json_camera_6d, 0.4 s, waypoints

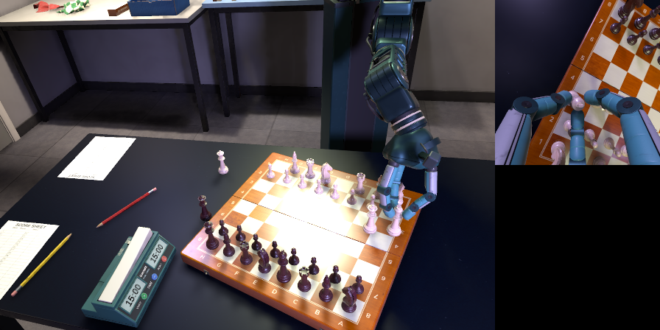R 293 86 740, -12 96 24, -83 -23 50, 20, tips 0 -17 153, 16 9 153, -16 9 153. Camera 631, -10 -79 -60
{"arm": {"position": [0.293, 0.086, 0.740], "rotation": [-0.542, 0.138, -0.829, -0.831, -0.233, 0.505], "gripper": 0.020, "thumb": [0.000, -0.017, 0.153], "index": [0.016, 0.009, 0.153], "middle": [-0.016, 0.009, 0.153]}}

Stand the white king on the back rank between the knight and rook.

{"arm": {"position": [0.293, 0.088, 0.741], "rotation": [-0.542, 0.137, -0.829, -0.831, -0.232, 0.505], "gripper": 0.000, "thumb": [0.000, -0.013, 0.151], "index": [0.010, 0.005, 0.151], "middle": [-0.009, 0.005, 0.151]}}
